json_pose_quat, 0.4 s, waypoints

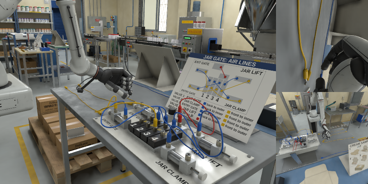R 662 -32 49, 46 -68 -57, 83 56 1, 11, tips 24 44 155, 25 90 157, 9 62 105, -14 57 94, -30 55 84. Base. Camera -2 -849 390, 63 72 -29, 76 -65 2
{"arm": {"position": [0.662, -0.032, 0.049], "rotation": [0.411, 0.419, 0.781, -0.213], "gripper": 0.011, "thumb": [0.024, 0.044, 0.155], "index": [0.025, 0.090, 0.157], "middle": [0.009, 0.062, 0.105], "ring": [-0.014, 0.057, 0.094], "little": [-0.030, 0.055, 0.084]}, "base": [0.000, 0.000, 0.000]}

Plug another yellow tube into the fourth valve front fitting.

{"arm": {"position": [0.662, -0.033, 0.043], "rotation": [0.410, 0.419, 0.781, -0.214]}}
